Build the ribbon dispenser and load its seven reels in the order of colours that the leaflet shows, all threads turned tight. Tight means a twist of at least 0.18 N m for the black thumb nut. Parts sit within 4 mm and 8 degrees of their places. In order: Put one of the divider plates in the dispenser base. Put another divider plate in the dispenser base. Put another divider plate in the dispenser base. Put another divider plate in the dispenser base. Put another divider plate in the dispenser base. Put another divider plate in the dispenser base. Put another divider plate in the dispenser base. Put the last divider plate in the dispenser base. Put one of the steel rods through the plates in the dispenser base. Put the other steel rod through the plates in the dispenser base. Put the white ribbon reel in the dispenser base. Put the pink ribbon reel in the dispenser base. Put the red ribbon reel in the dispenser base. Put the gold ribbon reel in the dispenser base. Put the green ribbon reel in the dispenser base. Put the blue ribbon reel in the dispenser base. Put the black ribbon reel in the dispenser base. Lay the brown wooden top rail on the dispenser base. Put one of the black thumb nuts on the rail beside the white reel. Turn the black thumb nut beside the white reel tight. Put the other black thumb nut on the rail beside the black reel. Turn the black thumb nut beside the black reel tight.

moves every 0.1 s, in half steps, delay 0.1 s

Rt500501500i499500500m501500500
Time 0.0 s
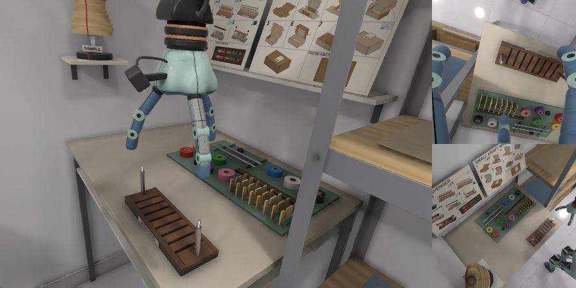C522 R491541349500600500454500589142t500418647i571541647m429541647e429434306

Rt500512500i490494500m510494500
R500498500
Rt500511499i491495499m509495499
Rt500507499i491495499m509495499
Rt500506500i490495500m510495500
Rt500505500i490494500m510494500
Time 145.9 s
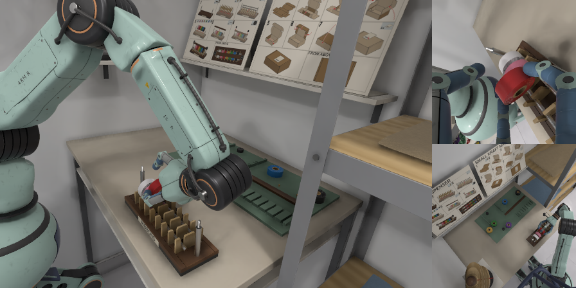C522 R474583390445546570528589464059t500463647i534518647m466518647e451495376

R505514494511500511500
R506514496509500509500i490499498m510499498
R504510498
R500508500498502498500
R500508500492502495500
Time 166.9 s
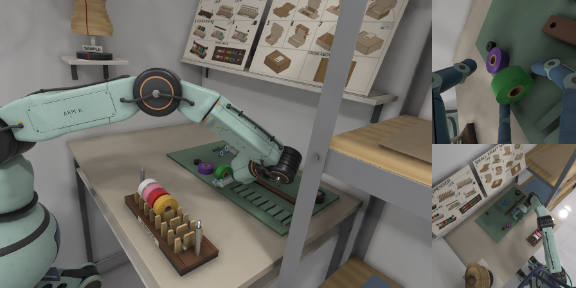C522 R515599443446547570528588463080t500451647i541525646m459525646e472529398

R493490511468500475500
R491490511459500469500
R493490509464500473500
R495492506472500478500
R498496502485500487500
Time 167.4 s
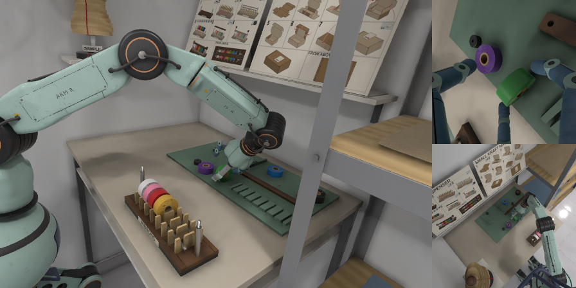C522 R514598445460575553546566440080t500451647i541524646m458524646e463511404

hold
hold
R500500500498498500500t500506500i495497500m505497500
R498502502t500503500i497498500m504498500
Rt500513498i484490497m516491497
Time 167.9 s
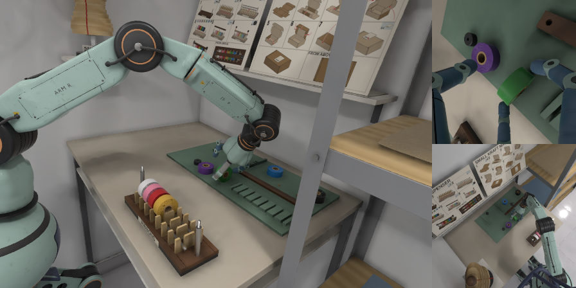C522 R514598445463579549548561438076t500454647i540523646m460523646e460508406

Rt500505500i496497500m504498500
Rt500504501i497498501m504498501
Rt500503500i494498500m506497500
Rt500515496i480489494m521489494
R500496498t500524492i469483487m531483486
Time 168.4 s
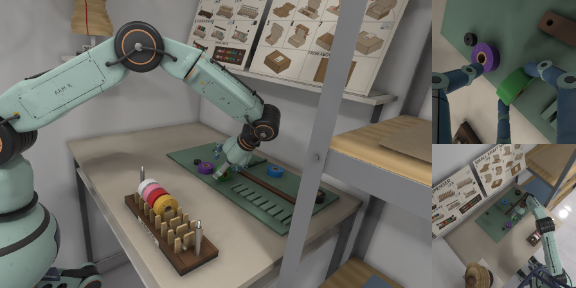C522 R514598445462579549548561438061t500462646i534518646m466518647e460508406

R497478492t500516495i474487490m526487490
R493454483t500489503i500504501m499505501
R481434459502500502500t500482506i499511502m500511502
R471420436504500504500i499513502m500512502
R463418421506500505500m502507501
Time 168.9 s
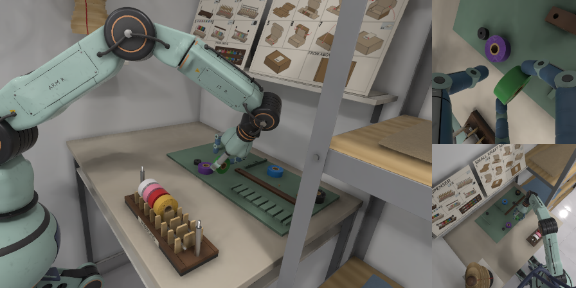C522 R511587439462578549548562438058t500466646i534517647m466517647e457502404

R461420415509498509500i497505500m503504500
R459426411511498509500
R458432407511498509500i496500499m504500499
R456438401511498511500i496498499m504499499
R453446397511498511500i496497499m505498499
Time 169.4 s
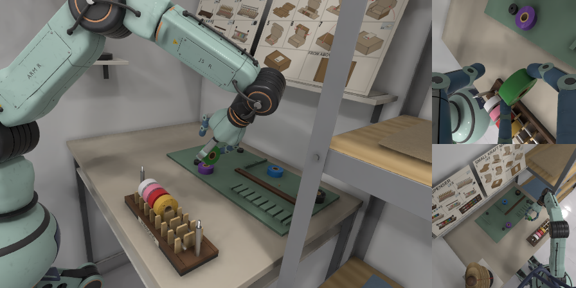C522 R500566415457571556544571444064t500463646i534523647m466523647e447490393

R453460396511498511500i496496499m505497499
R451476392511498511500i495496499m505496498
R453510394511498511500m506496498
R458544403509498509500i494497499m506496499
R470580426507498509500
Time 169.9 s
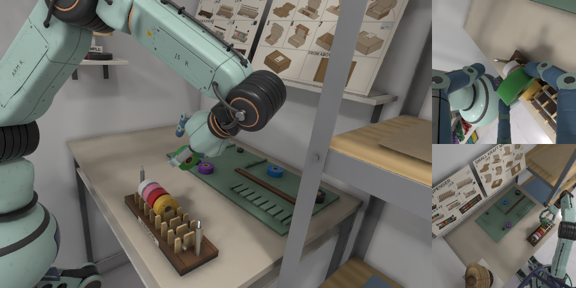C522 R487561387452561563538579452061t500463646i534520647m466520646e444487381

R482602451507498507500i493497499
R490594477m506498499
R495568490i492498499m507498499
R498536498
hold
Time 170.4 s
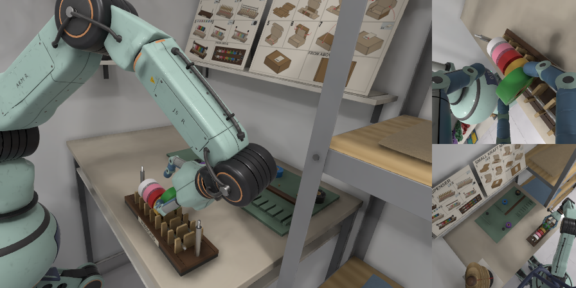C522 R483582378449556565535583456060t500463646i534518647m466518647e452497372

Ri492499498m508499498
hold
R502500500i491499498m509499498
R504508498506500503500
R504514496510500505500
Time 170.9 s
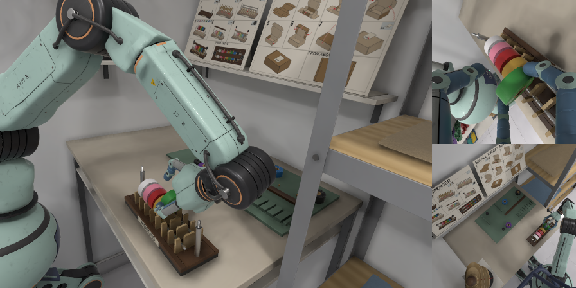C522 R483583378449556565535583456059t500463646i533518647m466518647e452497372

R504514496508500503500
R502510498i490499498m510499498
R502508498498500498500
R502508498492500495500
R495510506483500487500m511500499
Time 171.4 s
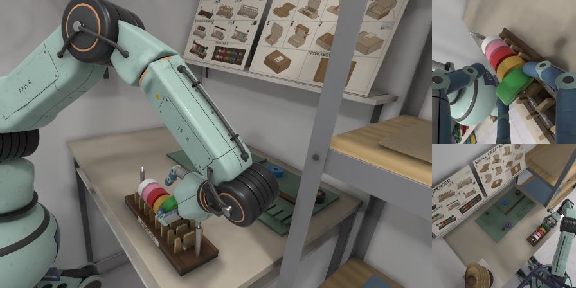C522 R484586377448553567534585459059t500463646i533518647m466518646e455502370

R489514513474502480500
R487516517472502476500i489499498
R489518515472500478500
R493516509479500484500m512498498
R498512504487500491500m512498497
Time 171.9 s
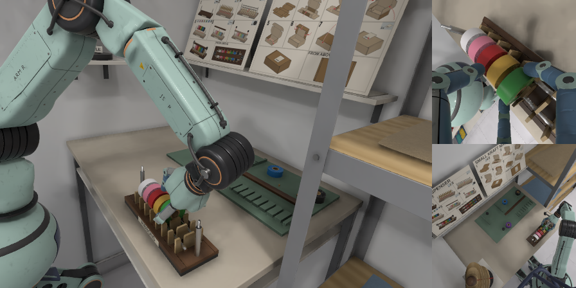C522 R482591380459574553547567442060t500463646i533519647m466520647e447491378

R500506500i488499498
R500502500498500498500m512497497
Rm512497497
Ri488499497m513497497
Ri487499497
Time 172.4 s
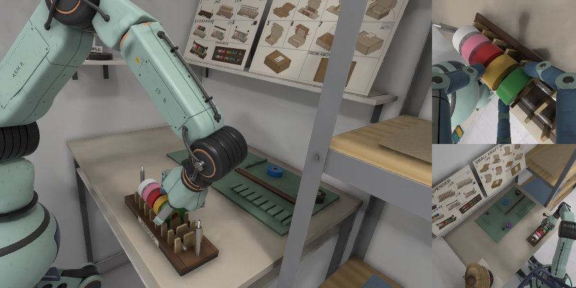C522 R482592380462578550548563439060t500463646i533519647m467519647e445488380

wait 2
R498500502t500494500i493502498m508501497
R496500504t500491500i496504498m504503498
R497500506t500494500i495503498m506503498
Rt500491500i502506499m498506499
Rt500493500i504505500m496506499
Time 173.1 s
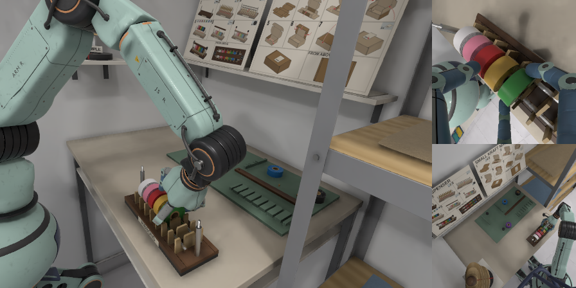C522 R481592381462578550548563439067t500456646i534522646m466521646e444488380

R500500500i506505500m495506500
Ri508502501m494504500
Ri507500501m494501501
Ri505499501m495499501
Rm497498501
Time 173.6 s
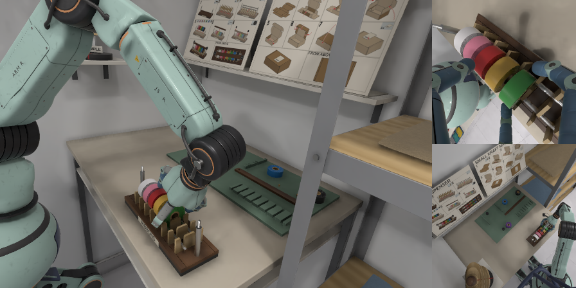C522 R481592381462578550548563439083t500449646i541527646m459528646e444488380

R500496500
R500480502
R506458505t500505500i496497500m504497500
R528440528498508498500
R555434556496518496500t500505500m504497500
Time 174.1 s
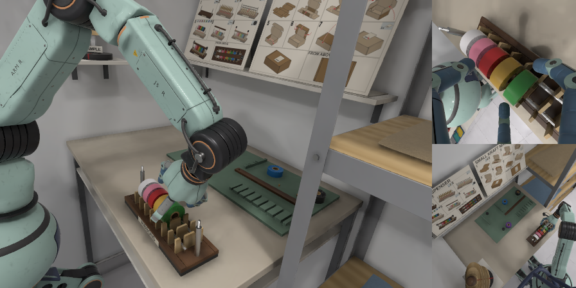C522 R482587382462578550548563439084t500450647i543526647m457525647e442486381

R575450578496528496500t500504500i495497500m505497500
R590470589494536497500t500510499i488493498m512493498
R594488593492542495500t500503500i496497500m504498500
R594498595490546495500t500498500i502501500m498501500
R594506597488550495500
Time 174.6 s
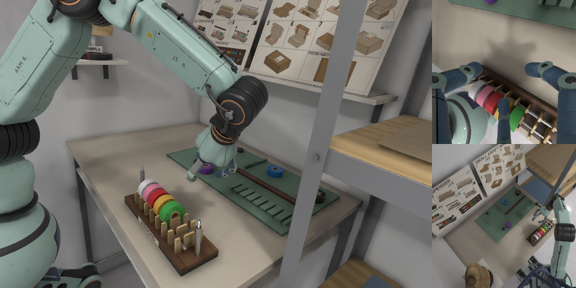C522 R502577402478582552532557424061t500460646i533519646m467519646e441485389

R594512595488554495500
R594516595488554497500
R594518595488554497500
R596524596488554499500
R596526596488552501500
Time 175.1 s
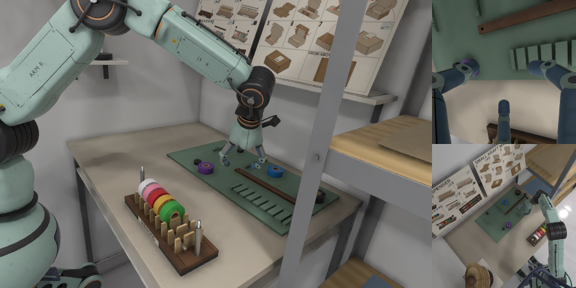C522 R528580427503589546493546411073t500455646i538522646m462522646e446490400

R596530596488548501500
R592534593490542501500
R590538589492536501500
R585542583494530500500
R566544567496520500500
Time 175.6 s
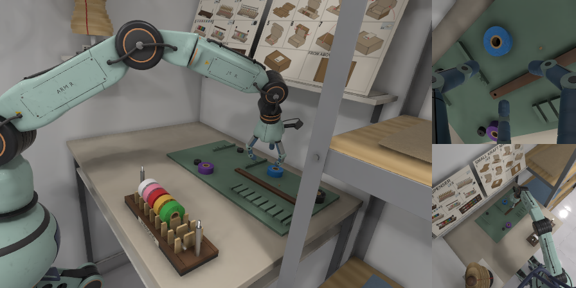C522 R553588452516593532456536417073t500455646i538522646m462522646e460510413

R544544547
R524530522
hold
hold
hold
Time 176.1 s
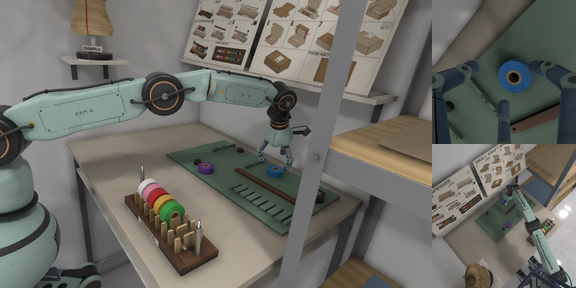C522 R563596463518594528449534421073t500455646i538522646m462522646e469534418

hold
hold
R502516502
R504532506t500505500i496498500m504498500
R507538509
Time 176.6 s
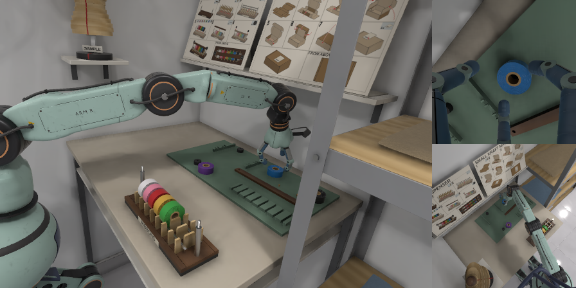C522 R564598463518594529449534421073t500455646i538522646m462522646e469534418

R507532509t500505500i496498500m504498500
R504522506t500505500i496497500m504498500
Rt500503500i496498500m504498500
Rt500511497i485491496m515491496
R498496500t500519494i474486490m525485490
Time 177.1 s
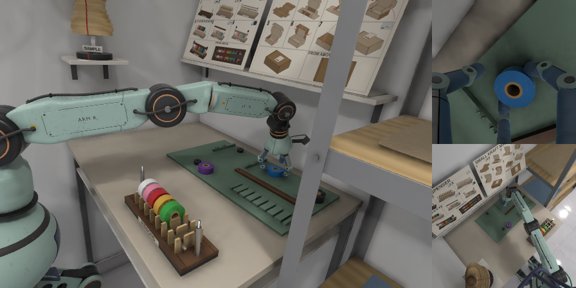C522 R565604465518594529449534421061t500463646i534519647m466519647e471542419

R484482495500498498500t500518494i474486490m526486490
R465466487500492498500t500493503i499504501m501503501
R430462480500478500500t500487504i500505501
R404474478500466500500t500485504i500506501
R388484475500458502500t500494501i497505500m503505500
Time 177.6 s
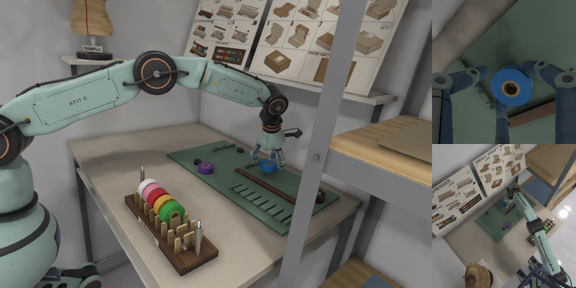C522 R554598462516594531459535416058t500465646i534517647m466516647e465522418

R380496476498452502500t500499500i496504500m504505500
R382512478498454502500t500502500i495503500m505504500
R390526481498460502500
R425534486498474502500i495499499m505500499
R463536493t500496500i499501499m501501499
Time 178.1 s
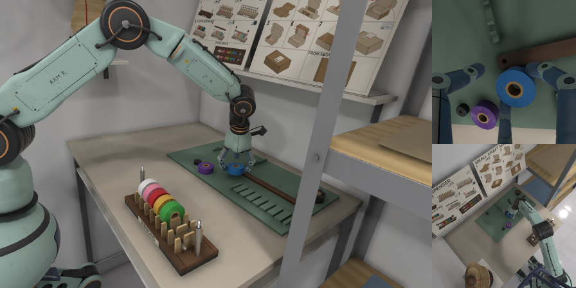C522 R524600456504594534494534406063t500463647i534522647m466522647e449497415

R490526499t500488500i506505499m494504499
R498510500500498502500i508505499m492505499
Ri508504499m492505499
Ri505501500m492504500
Ri503500500m493503500
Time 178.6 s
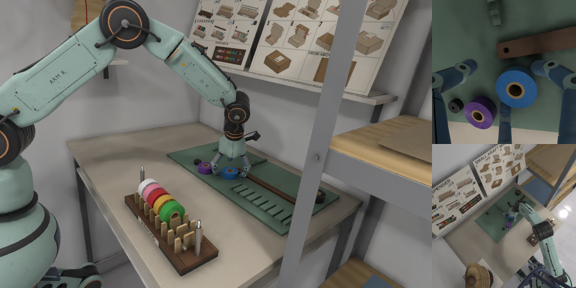C522 R521604456502594534496534406079t500452647i541526646m461525646e449497415

Rm493502501
R500504502484500501500i502499500
R500508506466500503500t500504500i498498500m499499501
R501510508456502502500t500512500i490494501m510494501
R500508506454502502500i490494500m510494500
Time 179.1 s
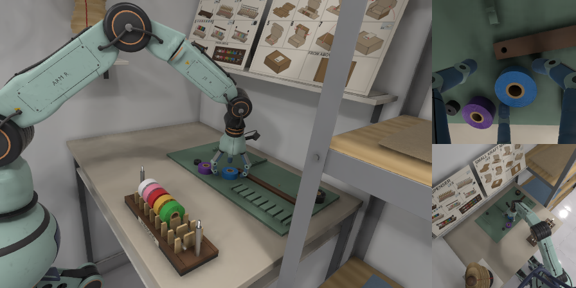C522 R521605456500598519496519402081t500453647i542524646m457525646e449499418

R502504504468500501500t500505500i491495500m511495500
Rt500503500m505498500
R500500500498500498500t500504499i496498499m504498499
Rt500509497i490495497m510495497
Rt500512496i485492495m515492495
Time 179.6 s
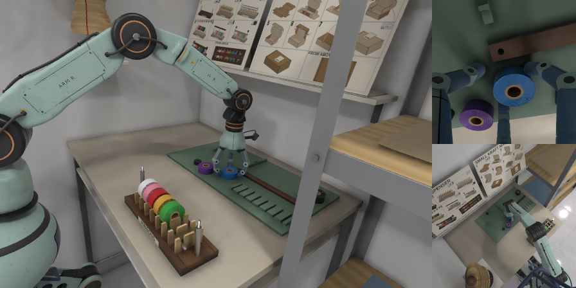C522 R521606456500600500495500400060t500464647i534519647m466519647e450503424

Rt500498501i498500500m503500500
R500490498512500499500i498502501
R500480496526500500500i498504501m503503501
R499474490546500498500i496503500
R497476488562498497500t500499500m504501500
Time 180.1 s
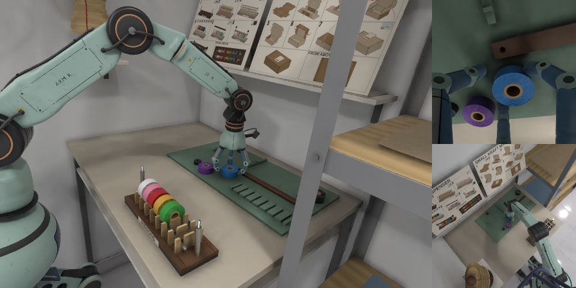C522 R521603456501599514495514401060t500464647i534519647m466519647e449500421

R499478486572498496500i495500500m505500500
R501480484574500498500m506500499
R503482484576500498500i495499500m506499499
R501484484574500496500i494498499
R501494486564500495500m506498499
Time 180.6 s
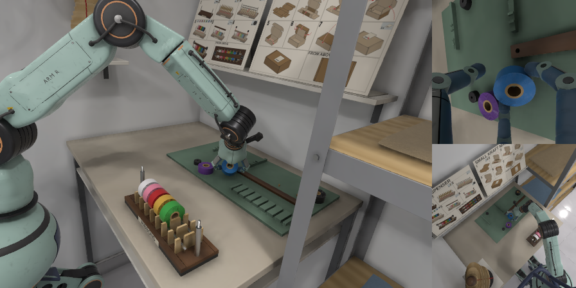C522 R521597454503570571497571430060t500464647i534520648m466520647e451496406

R503504490550500496500i493498499
R502514496532500499500i493498498m507497498
R500520498i492498498
R500516494m508497498
R499508486i492498498m508498498
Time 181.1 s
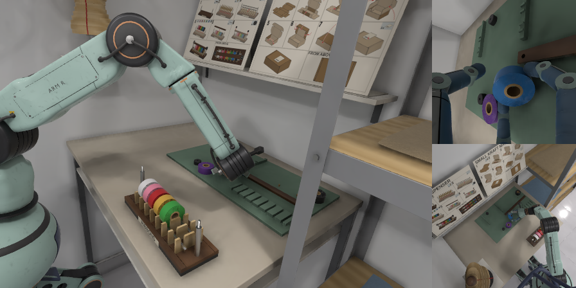C522 R521598452505546589498589455059t500464647i533519647m466518647e459505400

R499504482
R499504482t500496500i495501499m506502499
R499502488t500488500i503506499m497507499
Ri505507499m496508499
Ri506507499m494508499
